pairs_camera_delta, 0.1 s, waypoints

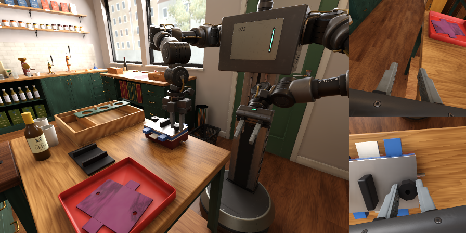R 10 41 671, 2 93 38, 85 18 -50, 30. L 233 71 533, -53 75 -39, -76 -23 60, 38. Camera 382, -2 -92 -38

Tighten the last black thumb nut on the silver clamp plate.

R: position x=+0 y=+0 z=-1 rotation rx=+0.2 ry=+1.0 rz=+0.9 grip=-30 | L: position x=+1 y=-1 z=+0 rotation rx=+0.5 ry=+0.0 rz=+0.3
